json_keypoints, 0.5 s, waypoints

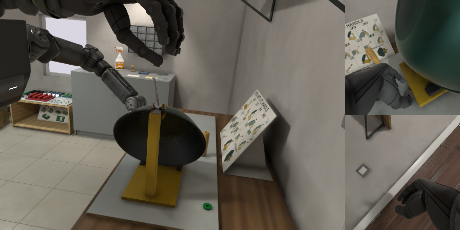R 603 -279 509, 63 0 -78, 78 0 63, 10, tips 13 28 104, 17 51 106, 3 51 105, -10 51 102, -23 53 92. L 474 351 55, 0 -37 -93, -100 0 0, 23, tips 12 -15 104, 13 -63 106, 5 -37 63, -8 -34 55, -18 -33 50. Base. Camera 654 -575 538, -11 94 -33, 99 15 8
{"right": {"points": [527.1, -279.1, 602.1, 590.8, -279.4, 499.3, 614.5, -279.3, 518.5], "thumb": [12.6, 28.0, 104.2], "index": [17.4, 50.9, 105.6], "middle": [3.0, 51.2, 104.9], "ring": [-10.1, 51.2, 102.4], "little": [-23.4, 52.7, 91.7]}, "left": {"points": [473.6, 396.3, 165.9, 452.5, 351.4, 54.6, 495.3, 351.3, 54.8], "thumb": [12.2, -14.6, 104.4], "index": [12.7, -63.2, 105.6], "middle": [5.5, -36.9, 62.8], "ring": [-8.5, -34.1, 55.2], "little": [-17.8, -32.9, 49.9]}, "base": [0.0, 0.0, 0.000]}

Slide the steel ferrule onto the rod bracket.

{"right": {"points": [527.0, -279.0, 602.2, 590.8, -279.3, 499.4, 614.3, -279.2, 518.4], "thumb": [12.6, 27.8, 104.3], "index": [17.4, 51.3, 105.6], "middle": [3.0, 51.3, 104.8], "ring": [-10.1, 50.7, 102.4], "little": [-23.3, 53.1, 91.7]}, "left": {"points": [473.6, 397.5, 136.0, 452.8, 352.8, 24.5, 495.5, 352.8, 24.8], "thumb": [12.4, -15.5, 104.0], "index": [12.5, -63.0, 105.3], "ring": [-8.5, -34.0, 55.3], "little": [-17.5, -33.0, 50.0]}, "base": [-0.1, -0.2, 0.000]}
